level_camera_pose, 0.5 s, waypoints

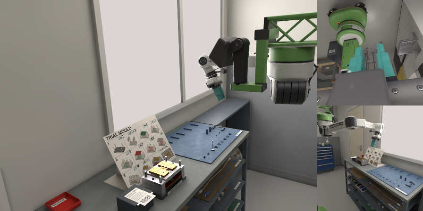R 338 347 1373, 34 91 -25, 59 0 81, 24. Base. Camera 717, -2 26 96, 100 6 0
R585587593534591475559500581024 B500500500

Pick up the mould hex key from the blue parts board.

R584587593 B569356499
